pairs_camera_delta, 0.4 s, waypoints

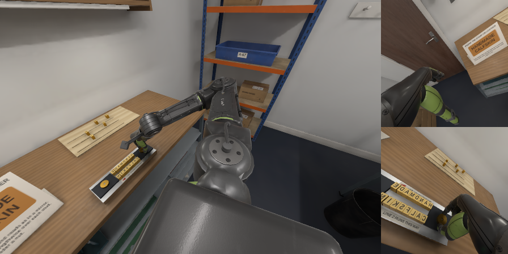R -233 106 614, 0 75 67, -81 -39 43, 13, tips 15 28 124, 15 67 125, 6 45 63, -10 42 56, -22 42 51. L -429 346 -92, 0 74 67, 94 23 -25, 96, tips 15 12 123, 21 -106 124, 4 -106 125, -13 -107 122, -28 -104 102. Base. Head -70 42. Camera 538, 0 -74 -67

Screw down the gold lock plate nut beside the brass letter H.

R: position x=+0 y=+1 z=+0 rotation rx=-0.2 ry=+31.6 rz=+28.0 grip=-13 thumb thumb_x=+3 thumb_y=+12 thumb_z=-4 index index_x=+2 index_y=-15 index_z=-4 middle middle_x=+0 middle_y=+0 middle_z=+0 ring ring_x=+0 ring_y=+0 ring_z=+0 little little_x=+0 little_y=+0 little_z=+0 | L: position x=-1 y=+1 z=+0 rotation rx=+0.1 ry=+0.0 rz=-0.1 | base forward=+0 left=+0 turn_left=+0.0
